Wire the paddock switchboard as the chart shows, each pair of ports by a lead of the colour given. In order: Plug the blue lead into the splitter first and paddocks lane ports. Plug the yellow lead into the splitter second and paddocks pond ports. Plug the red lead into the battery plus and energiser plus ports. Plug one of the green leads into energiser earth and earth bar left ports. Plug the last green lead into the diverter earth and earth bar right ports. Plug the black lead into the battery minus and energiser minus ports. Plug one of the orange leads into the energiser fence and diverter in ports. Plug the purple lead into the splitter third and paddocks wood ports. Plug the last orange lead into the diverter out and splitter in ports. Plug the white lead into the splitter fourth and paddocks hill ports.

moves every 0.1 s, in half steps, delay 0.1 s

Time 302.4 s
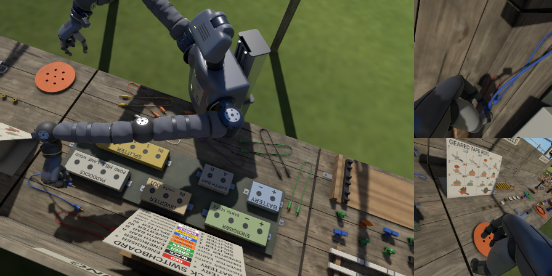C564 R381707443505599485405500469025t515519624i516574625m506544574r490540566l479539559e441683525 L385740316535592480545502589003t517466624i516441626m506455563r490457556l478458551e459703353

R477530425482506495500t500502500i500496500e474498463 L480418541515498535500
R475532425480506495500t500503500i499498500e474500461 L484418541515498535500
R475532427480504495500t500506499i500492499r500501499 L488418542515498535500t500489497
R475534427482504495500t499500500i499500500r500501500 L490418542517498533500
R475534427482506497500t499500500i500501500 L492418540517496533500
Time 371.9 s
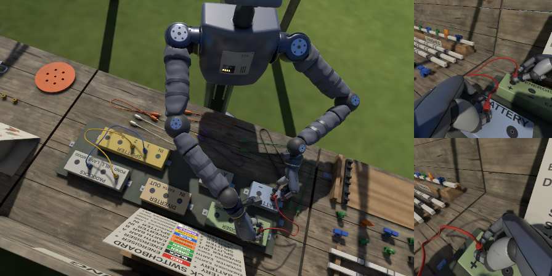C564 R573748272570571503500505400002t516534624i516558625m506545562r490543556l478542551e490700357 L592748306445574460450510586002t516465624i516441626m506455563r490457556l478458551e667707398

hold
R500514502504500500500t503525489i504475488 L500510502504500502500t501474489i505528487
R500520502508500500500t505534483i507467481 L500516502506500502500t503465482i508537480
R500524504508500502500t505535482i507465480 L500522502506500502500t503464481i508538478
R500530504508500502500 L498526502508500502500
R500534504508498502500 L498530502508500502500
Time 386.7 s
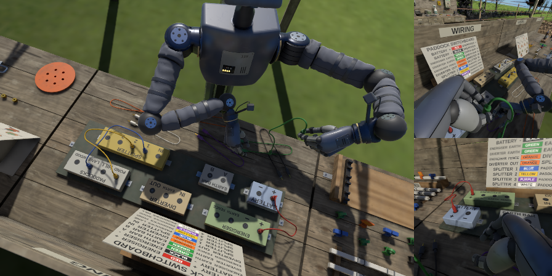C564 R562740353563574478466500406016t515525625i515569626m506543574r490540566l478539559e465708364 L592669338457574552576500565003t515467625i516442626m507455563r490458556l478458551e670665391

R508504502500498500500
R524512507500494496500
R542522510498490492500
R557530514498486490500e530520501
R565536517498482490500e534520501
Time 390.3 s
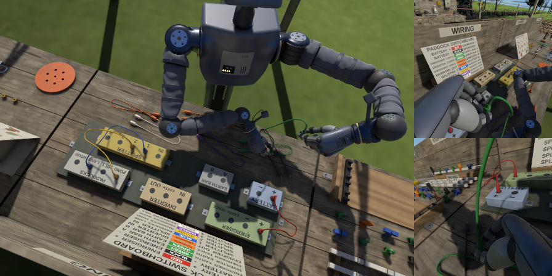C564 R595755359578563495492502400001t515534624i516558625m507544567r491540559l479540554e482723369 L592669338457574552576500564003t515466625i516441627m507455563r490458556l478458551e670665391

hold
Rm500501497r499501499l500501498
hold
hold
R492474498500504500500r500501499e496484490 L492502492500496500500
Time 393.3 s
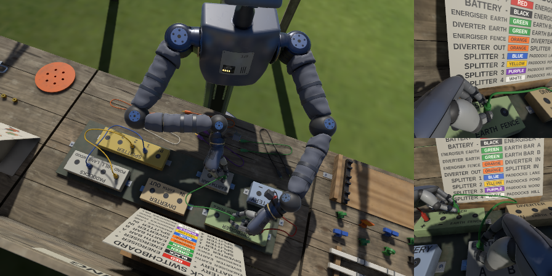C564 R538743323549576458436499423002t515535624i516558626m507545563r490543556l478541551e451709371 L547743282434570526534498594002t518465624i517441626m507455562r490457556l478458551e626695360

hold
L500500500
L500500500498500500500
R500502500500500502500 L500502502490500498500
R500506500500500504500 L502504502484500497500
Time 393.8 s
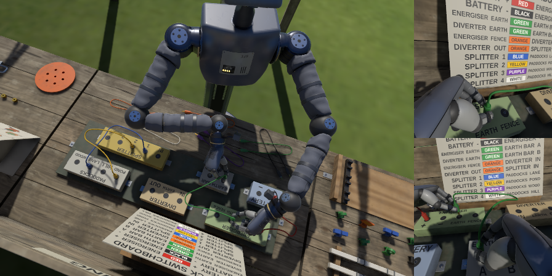C564 R539743324549576458436499423002t515535624i516558626m507545563r490543556l478541551e451709371 L547743282433570525534498594003t518466625i516441626m507455562r490457555l478458551e626695360

R500510500500500504500 L502504502480500497500
R500510500 L502504502480500497500t499488496
R500510500 L500508502488500497500
R498512502 L498510502496500500500
R498512502 L500510500
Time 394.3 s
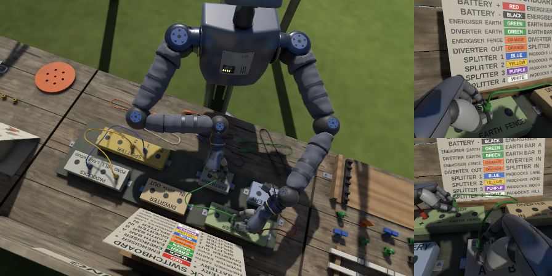C564 R539745324548577458436497423002t515535624i516558626m507545563r490543556l478541551e452710371 L547744282435575514534512593003t517466624i516441626m507455562r490457555l478458551e631697362

R500512500 L500512500
R502512500 L500512502
R502514502 L500512502i503514495
L500514500i502514495
R500506500 L500518500t499486495i502516494
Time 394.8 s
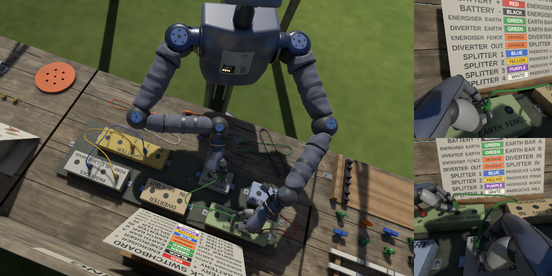C564 R538748324548577457436497423002t516535624i516558626m507545563r490543556l478541551e452711372 L547747282435575513534512593002t517466624i516441626m507455562r490457555l478458551e630699363

Lt499483494i503518493
Lt499481493i504520492
Lt499479492i504522491
Lt500477491i503524489
hold
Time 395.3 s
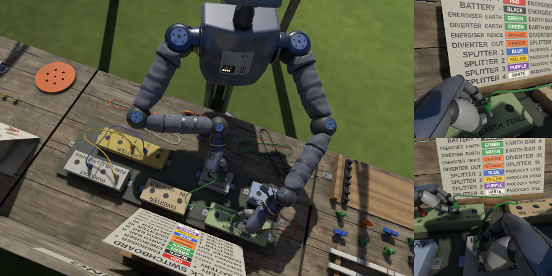C564 R538748324548577457436497423002t516535624i516558626m507545563r490543556l478541551e452712372 L547748282435575514534512593002t518465624i518441626m507455562r490457555l478458551e630700363

hold
hold
hold
hold
hold
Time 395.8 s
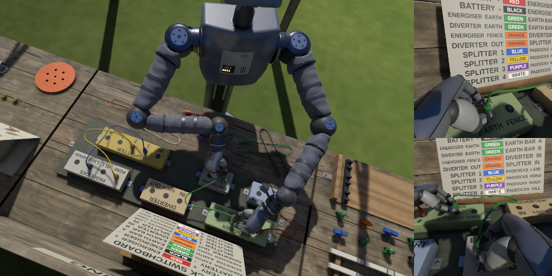C564 R538748324548577457436497423002t516535624i516558626m507545563r490543556l478541551e452712372 L547748282435575513534512593002t517465624i516442626m507455562r490457555l478458551e630700363

Lt499478492
hold
R502508500t504532485i506469484 L502510500502500498500t501468485i507533483m500500501r500500501
R502514502504500498500t505536482i507465480 L502516502504500498500t502463481i508537478
R502518502506500496500t505536481i507464479e498500502 L502522502506500496500i508538478
R502522502508500496500 L502528502508502496500r499500500
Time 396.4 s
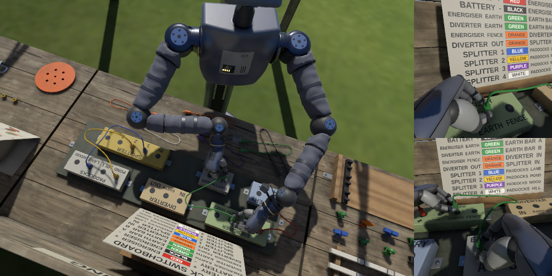C564 R539749324548577457436498423001t516535624i516558625m507545563r490543556l478541551e452712372 L547748282435575514533512594001t517465624i516442626m507455563r490457556l478458551e629700363

R502526502508500496500 L502532502508502496500
R504526502506498496500 L502534504508500496500
R504526502506498498500 L502536504t503465481i508539477
L502540504506502494500
R504520502504500502500 L502540504
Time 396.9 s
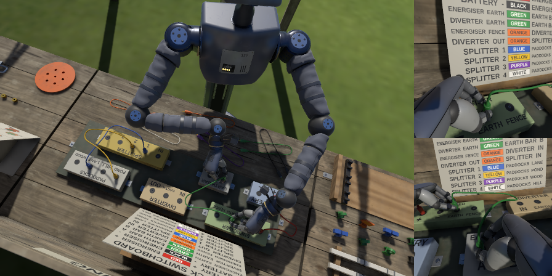C564 R539750324551576459436502423000t517536624i517559626m507545563r490543556l478541551e451712373 L547749282435575517533508594000t518463623i516441626m507455563r489457556l478458551e627700362

R502508500498500508500
R502504500496500508500 L500522502500500498500
L500510502492500502500
L500504502490500502500
L500504500
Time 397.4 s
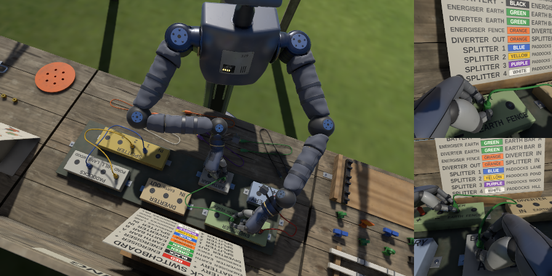C564 R539750324548576457436497424000t517536624i517559626m507545563r490543556l478541551e452712372 L547750282435575515534510594000t519463623i516440626m507455563r489457556l478458551e628701363

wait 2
Rt502519493i503480492 Lt500482493i504522492
Rt500501500i500499500 Lt501500500i500501500
Rt500499500i500501500 Lt500501500i499499500
Rt500497500i499502500 Lt500503500i499498499
Rt500497499i499503499 Lt499503499i499497499
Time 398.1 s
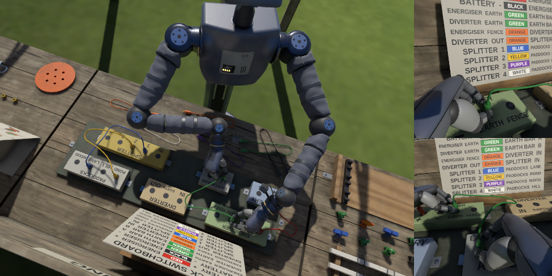C564 R539750324548576457436497424003t517535624i517561626m507545563r490543556l478541551e452712372 L547750282435575513534512593003t519465624i516439627m507455563r489457556l478458551e629701363

Rt499492500i499507499m500500502r500499502l500499501 Lt498508500i499493499m500500502r500501502l500501501
Rt499492500i499508499m500497504r500498504l501497503 Lt497510501i500492500m500500504r500500504l500501503
Ri499505500m500499506r500499503l500498505 Lt497507501i500495500m500501504r500501504l500501503
Rm500500506r500499506 Li500499500m499501507l501502506
Rm500500506l500500502 Lt498501501m499501507r501503504
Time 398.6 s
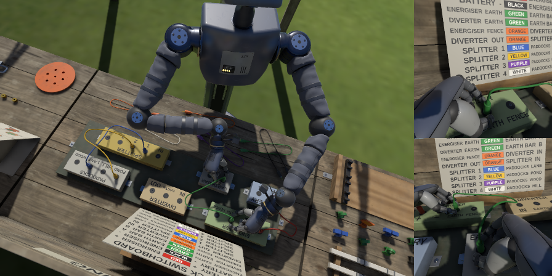C564 R539751324548577457436498423015t516526624i515569625m507543567r490541559l479539554e453712372 L547751282435575514534512593016t517474624i515430626m507456567r489458560l478459554e629701363

R500500500500500502500i500499500m500500505r500499505l501500502 L508492496t497501501r501502504l500500503
Rr500500502 L520478489m500500502l501500502e506484494
R502484508r500500502l500500502 L525454483502500500500m500500502r500500502e508470492
R503454520500498498500m500500501l500500502e498482490 L515434485t500500499r500500502e506460490
R503444524502498500500e499476488 L506436490502500500500l500500501e506464490
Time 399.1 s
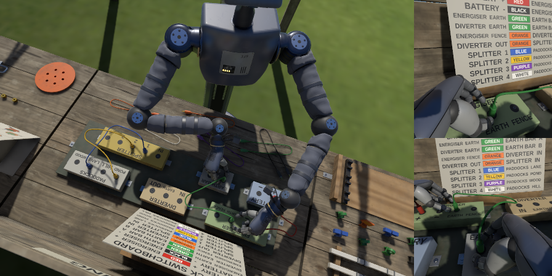C564 R539749325547577457436497424016t516525624i515569625m507543573r490541565l479539557e453712372 L551746280436575514534511594017t514475625i515431626m506457573r491460565l479461559e630698362

R501460520504500504500l500500502e505482488 L502460496e504478494
R501480512504500504500 L502484498e500492496
R500494504 Le500496498
hold
hold
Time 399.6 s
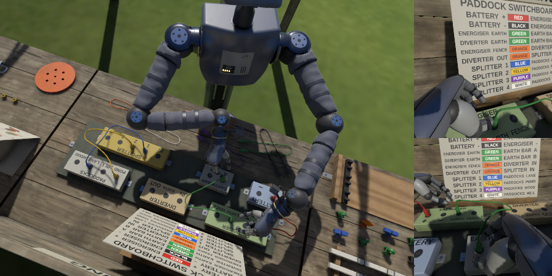C564 R539741329546579459436498423016t516525624i515569625m507543574r490541566l478539560e453708369 L551736278435575515534510594016t514475624i515431626m506457574r491460566l479461560e631692361

hold
hold
L500500500
R500490500e500490500 L500490500e498492500
R500474500e500474500 L500474502e498476500
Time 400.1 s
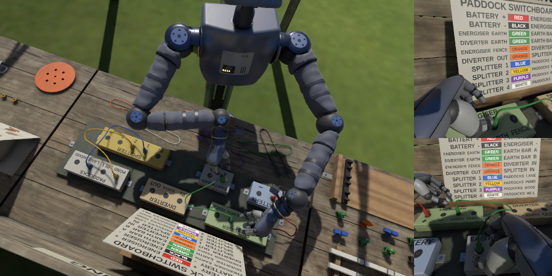C564 R539741329546579459436498423016t516525624i515569625m507543574r490541566l478539560e453708369 L551736278436575515534510594016t514475624i515431626m506457574r491460566l479461560e631692361

R500458502e500460500 L500458502e500460500
R500450502e500454498 L500450502e500454500
R500448502e500454498 L500448500e500452500
R500456500e500458500 L500456500e500456500
R500468500e500462502 L500468500e496464500
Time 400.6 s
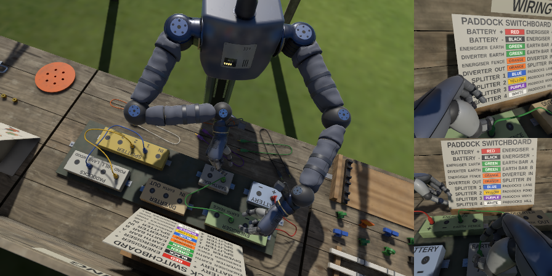C564 R539728329547579459436498423016t516525624i515569625m507543574r490541566l478539560e453698369 L551724279435575515534510594016t514475624i515431626m506457574r491460566l479461560e632682361

R500486500 Le496480498
hold
R500502500
hold
L500498500
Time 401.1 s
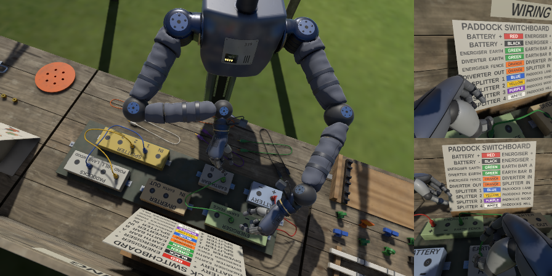C564 R539726329546579459436498423016t516525624i515569625m507543574r490541566l478539560e453693370 L551722278436575515534510594016t514475624i515431626m506457574r491460566l479461560e631677361

hold
B500500507
B500500519
R502500500 L504500500 B500500535
R506500500 B500500548
L508500500 B500500559
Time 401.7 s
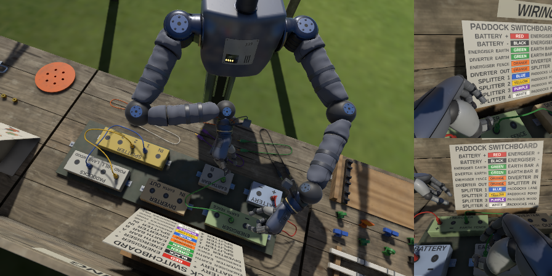C564 R545725329549579462440498420016t516525624i515569625m507543574r490541566l478539560e458693365 L560721279435575512529510595016t514475624i515431626m506457574r491460566l479461560e636677366

B500500567
L502498502 B500500571
R500498502500498500500 L500498502 B500500572
B500500571
B500500566
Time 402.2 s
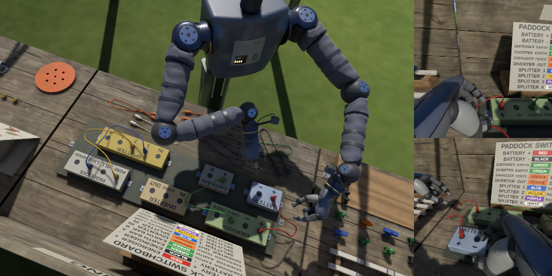C564 R577726333557579475463498407016t516525624i515569625m507543574r490541566l478539560e483693346 L604721288434575495504510599016t514475624i515431626m506457574r491460566l479461560e655677391

R500500500 B500500558
B500500547
B500500535
R496500498 L494500498 B500500520
hold
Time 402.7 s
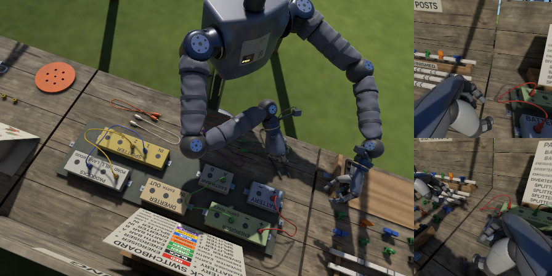C564 R601725342560579487482498402016t516525624i515569625m507543574r490541566l478539560e506693335 L636721304436575482484510598016t514475624i515431626m506457574r491460566l479461560e666677415

R496500498500502500500 L494500498
hold
hold
hold
R500496504502500508500 L502498502
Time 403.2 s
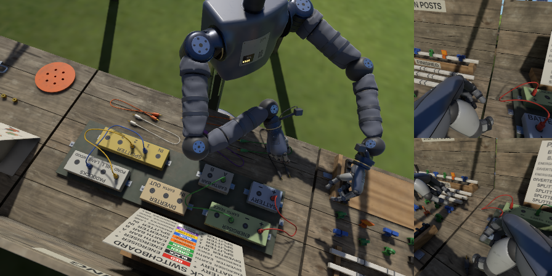C564 R602726342560579488483498402016t516525624i515569625m507543574r490541566l478539560e507693335 L637721304436575481483510598016t514475624i515431626m506457574r491460566l479461560e666677416

R498492504503500518500 L500494500
R498488504505500526500 L500492500
R498488506507500532500 L500494502
R498488508506500536500e546472494 L502494502
R498488508506500536500e548458492 L500494502
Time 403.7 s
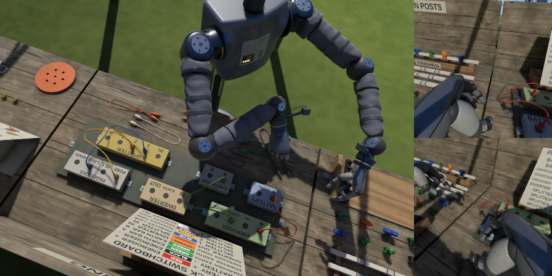C564 R600724343545589491483498402016t516525624i515569625m507543574r490541566l478539560e513690334 L637720304437575481483510598016t514475624i515431626m506457574r491460566l479461560e666676416

R498490506506500536500e548448492 L500494502
R498492506505500534500e550446496 L500494502
R498492506505500534500e546446498 L500494500
R498492506506500536500e546450502 L500494502
R498492506506500536500e548448506 L500494502
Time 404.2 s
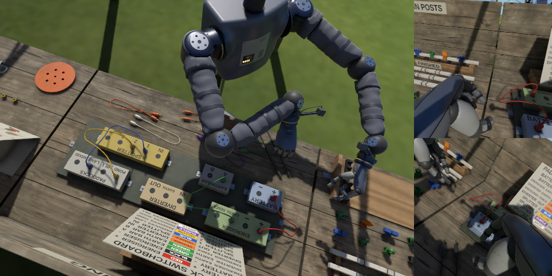C564 R599722345514599496483498401016t516525624i515569625m507543574r490541566l478539560e527677333 L637719305437575481483510598016t514475624i515431626m506457574r491460566l479461560e667675417

R498494508507500534500e546444508 L500494502
R496494508507500534500e542442510 L500494502
R496494506507500534500e541446514 L502494502
R496496506507498534500e545448518 Le502496500
R494498508507498534500e543450522 L500496502
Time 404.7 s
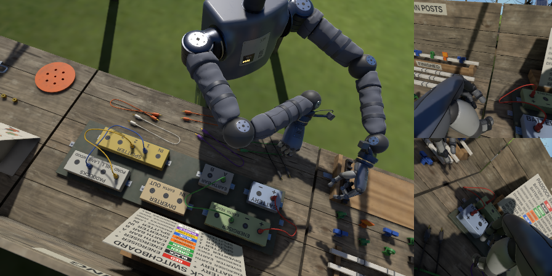C564 R596720347481598502484499401016t516525624i515569625m507543574r490541566l478539560e539662335 L637717305437575481483510598016t514475624i515431626m506457574r491460566l479461560e667674417

R494498508504500536500e545460526 L500496502
R494496508504500536500e547462530 L502494502
R492498510507500534500e545464532 L502496504
R490498510507500534500e543466534 L500494504
R485500513505498534500e544470538 L500494504
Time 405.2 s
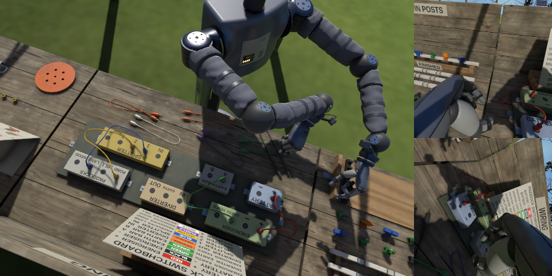C564 R593719349450586507485499401016t516525624i515569625m507543574r490541566l478539560e551651343 L638716306436575481483510598016t514475624i515431626m506457574r491460566l479461560e668673418

R477504517505498532500e537476534 L502492504498500500500
R453514528503498520500e508490508 L504490508
R430526541502496508500e479508481 L503488512
R424546541e473532473 L503490512498500498500
R432566535502498500500e477554475 L502494510
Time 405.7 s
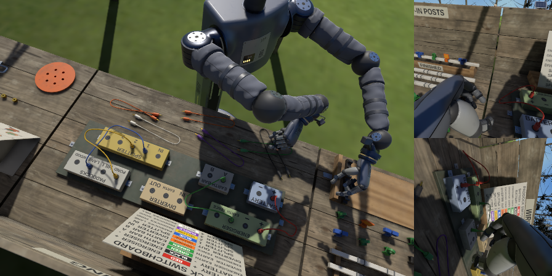C564 R583722356432573508487499401016t516525624i515569625m507543574r490541566l478539560e556647347 L639714308436575481483511598016t514475624i515431626m506457574r491460566l479461560e670672420

R449582528e481576479 L502502508
R465590521e488584490 L506506506e504504506
R477592513e492584498 L504508504e502504506
R486586507e492576502 L500508502
R490570504e496560506 L498508502
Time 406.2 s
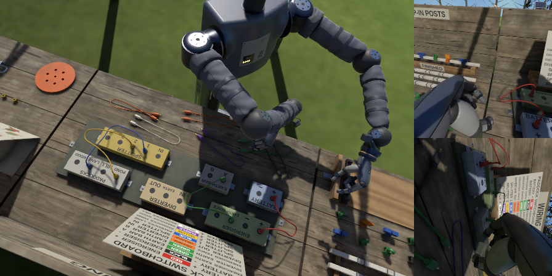C564 R570743363431572508488500401016t516525624i515569625m507543574r490541566l478539560e552666343 L640714310437575480483512598016t514475624i515431626m506457574r491460566l479461560e672672422

R496550502e496546506 L498504500
R500526502 L500502500
hold
R500500500
hold
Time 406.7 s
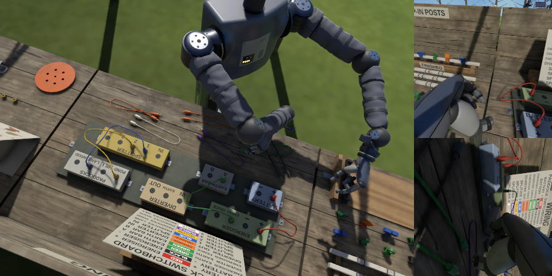C564 R569755364431572508488500401016t516525624i515569625m507543574r490541566l478539560e551677344 L640716310437575480483512598016t514475624i515431626m506457574r491460566l479461560e671673422

R500502500
R498520498500498498500
R498538496
R498542498e494532506
R500536500e494534508
R500526500e494528506
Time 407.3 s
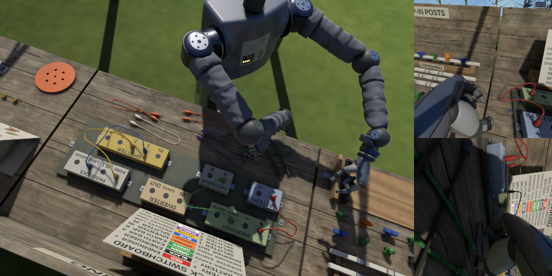C564 R568761363432573507489500401016t516525624i515569625m507543574r490541566l478539560e550681345 L640715310437575480483512598016t514475624i515431626m506457574r491460566l479461560e671673422

R500516500e492520502
R498508500
Rt500500501
hold
hold
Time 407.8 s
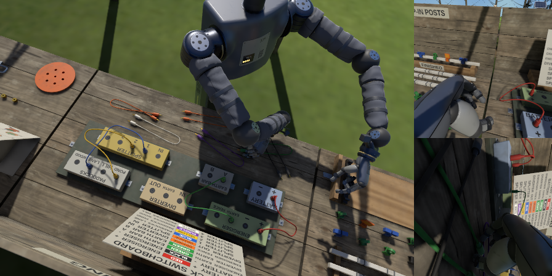C564 R568765363432573507489500401015t515525624i515569625m507543574r490541566l478539560e549686346 L640715310437575480483512598016t514475624i515431626m506457574r491460566l479461560e671673422

Rt501503500i500496500
Rt501505500i500495500
Ri500495500
Rt501505500i501494500
Rt501505500i501494500
Rt501505500i501493500
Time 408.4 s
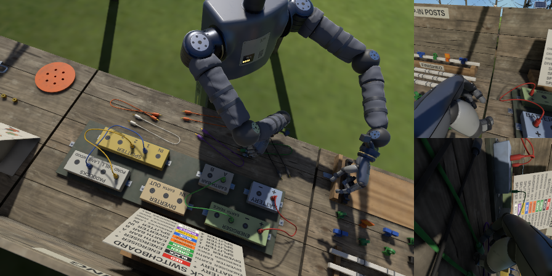C564 R568765363432573507489500401010t514529625i515565626m507543574r490541566l478539560e549686346 L640715310437575480483512598016t514475624i515431626m506457574r491460566l479461560e671673422

Rt500505500i501492499
Rt500505500i501491499
Rt500505500i501490499
Rt501505498i502491497l501500499
Rt502513495i503483494m500500498r500500498l501501498
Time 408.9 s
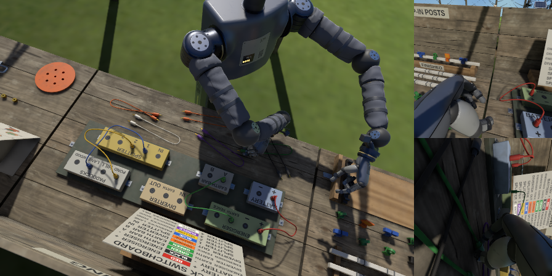C564 R568765363432573507489499401003t514534625i515561627m507543574r490541566l478539560e549686346 L640715310437575480483512598016t514475624i515431626m506457574r491460566l479461560e671673422

Rt503521491i505476489m500500497r500500497l501500497
R500502504t503523491i505475489m500500497
R500492504i505475489m500500497r500500497l500500497
R500478502m500500497r500500497
R500462500t502519493i504479492m500500497l501500498e502466490
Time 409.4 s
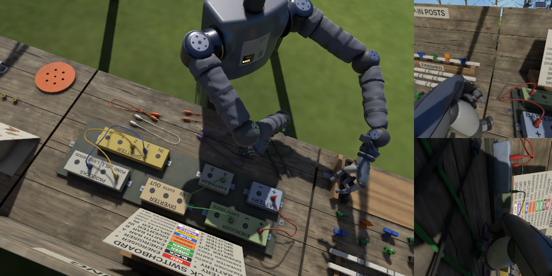C564 R568765363432573507489500401001t515535624i516559626m507543571r490540563l479539557e549686346 L640716310437575480483512598016t514475624i515431626m506457574r491460566l479461560e671673422

R500454500t501513496i502486495m500500497r500500497l501501498e508450490
R500468500t501511497i502488496m500500497l500501498e508462494
Rm500500497r499500497l500500498
Rm500500497r499501497l500500498
Rl500501498
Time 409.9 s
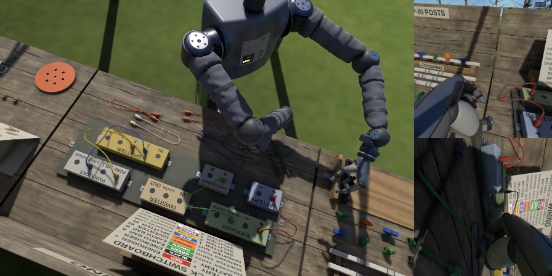C564 R568757363432573507489500401002t515535625i516559626m507544566r490540559l479540553e550678344 L640716310437575480483512598016t514475624i515431626m506457574r491460566l479461560e671673422

R500496500m500501498
R504472500e502476496
R510444500r500502499l500501499e506454494
R516418501502500498500e504436492 L500498502
R518400499e504416494 L498496504
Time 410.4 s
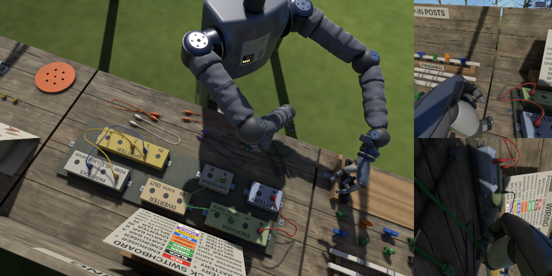C564 R569751363432573507489500401002t515535625i516559626m507545563r490542556l478541551e551673343 L640716310437575480483512598016t514475624i515431626m506457574r491460566l479461560e671673422

R516392499502500496500e502396498 L496496506e504494502
R514392501502500492500t502512496e500380506 L496498508e506500508
R510390500503500488500t502513496i502487496e489362516 L496496508
R508388500503500484500t502516495i502485495e479362523 L496494510
R502388502503500482500t502513496i502487496e461370524 L493498512
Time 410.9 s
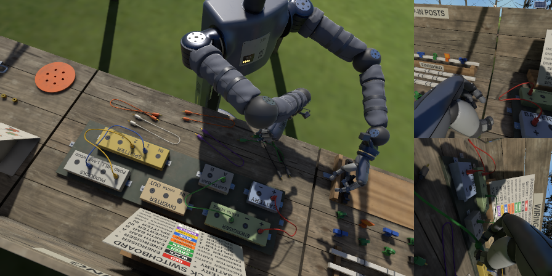C564 R574723363437577509490503401002t515535625i516559626m507545563r490543556l478542550e551643344 L639715311437575480483512598016t514475624i515431626m506457574r491460566l479461560e672672423

R498388502503502480500t502512496i502488496e445384522 L491498514
R496388500505502478500e429408513 L489498516502500498500
R494390498505502474500t501513496i502486496 L489498518
R490390498505502470500t501515495i502484494 L487500519
R486390497503502468500t502517494i503482493e397426524 L485500521502498500500
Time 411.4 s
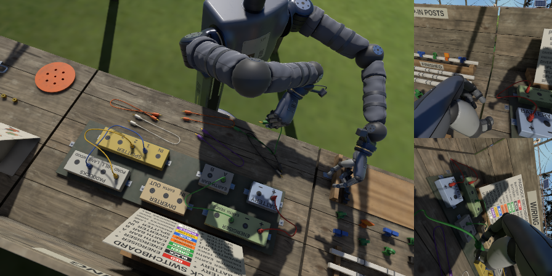C564 R574693363454588512490508401002t516535624i516560626m507545563r490543556l478542550e534615348 L637714315438576480483512598016t514475624i515431626m506457574r491460566l479461560e674670426

R482394497505500466500t502520493i504480492e388416545 L485500525
R480398499506498464500t502522491i504478491e384442535 L485500529502500500500
R480406497506496464500t502524491i503476490e387478513 L483500529
R480414491506494464500 L481502525504500500500
R481424487506494464500t504523491 L481504523
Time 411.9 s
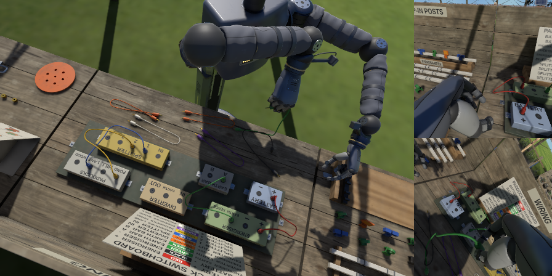C564 R571665363485598516495515401001t515536624i518559626m507545563r490543556l478542550e504600355 L633714322438576481482510598016t514475624i515431626m506457574r491460566l479461560e677666431

R479430485506494464500 L483506525
R481436487506494464500 L483504529502500500500
R483440485506492464500 L479504531
R483446481506492464500 L479506529502500500500
R483452477508492464500 L479508527504500500500e502472506
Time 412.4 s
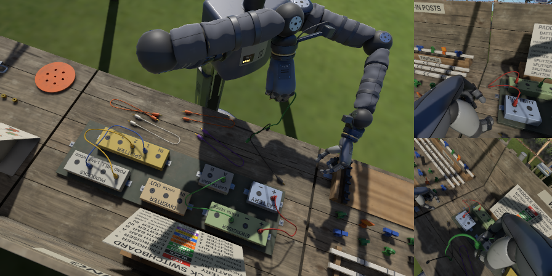C564 R567646359517596521507520402001t515536624i516559626m507545563r490543556l478542550e479606354 L627716330438576482482508598016t514475624i515431626m506457574r491460566l479461560e679660435

R487460473508490464500 L479508527504502500500e500474502
R489464470508488464500 L477510529
R491470468507488466500 L479512531502500502500
R496478464505486466500 L477514531504500502500e502486506
R500486458505484466500 L475516529504500502500e504506508
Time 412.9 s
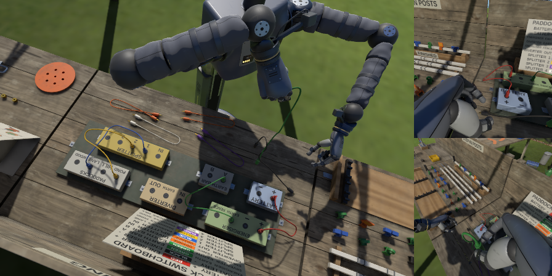C564 R564635352545584530524522405001t515536624i516559626m507545563r490543556l478542550e463621352 L622718337437576484483506598016t514475624i515431626m506457574r491460566l479461560e679653436

R504496452503480468500 L475520529504500502500
R512508442501476472500 L473526529504500502500
R521522437497474478500 L473532529504500502500
R527544433491472486500 L475538525502500504500
R533562433484472493500 L479544521502500504500
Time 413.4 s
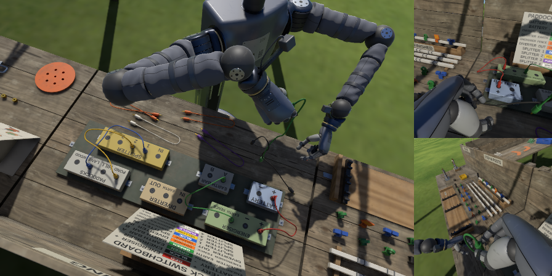C564 R567635339558570543547514413001t515536624i516559626m507545563r490543556l478542550e456635349 L614724346436576487482502598016t514475624i515431626m506457574r491460566l479461560e681660439

R532580443484476497500 L483548517
R528590455486482499500e513526483 L488548511502500502500
R519594469488488499500e504524490 L492546508
R513588481492496498500 L494538504
R506572490496500498500 L498522502
